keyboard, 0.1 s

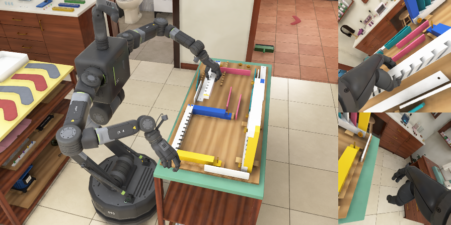R -29 1030 916, 0 100 0, 79 0 -62, 50, tips 15 14 124, 24 79 126, 6 80 126, -10 40 66, -21 39 59. L 239 1059 1646, 0 100 0, -96 1 29, 30, tips 15 -26 124, 24 -71 125, 6 -71 125, -10 -41 58, -21 -41 53. Base. Camera 1171, -2 63 78, 100 3 0

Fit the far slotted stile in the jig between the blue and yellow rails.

R> x1 L> d1 r3 s22 x15 thumb 0 2 1 index 0 -1 0 ring 0 -1 -2 little 0 -1 -1
